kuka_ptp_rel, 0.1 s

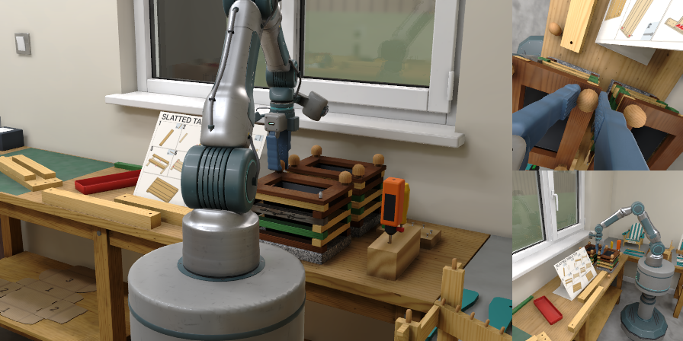R joints 2 28 100 -1 52 105, 580 -21 187, 0 -1 -100, 96 -28 0, 29. Torso joints 133. Base. Camera -1130 -325 647, 94 21 -27, 21 -98 0

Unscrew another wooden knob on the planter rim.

PTP_REL {A1 -0.32, A2 -0.10, A3 0.16, A4 0.01, A5 -0.14, A6 -11.84}
GRIP(19.4)
